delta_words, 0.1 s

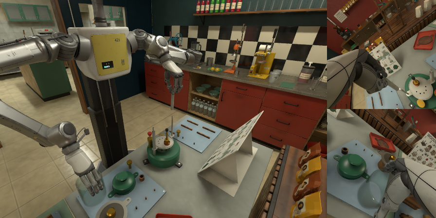R -319 588 442, -3 100 4, 74 5 -67, 104, tips 7 -25 126, 25 126 126, 6 127 127, -11 128 123. L 47 302 740, 0 100 1, -74 0 67, 5, tips 17 -38 134, 25 -59 135, 7 -61 135, -11 -47 60. Base. Camera 700, 0 48 88, 100 0 0

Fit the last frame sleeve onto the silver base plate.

R right 0t500500500i500500499m500500500r500500500 L down 9 tipnear 1 tipright 1 close 5t499483494i499509497m499508496r500501500 B500500500
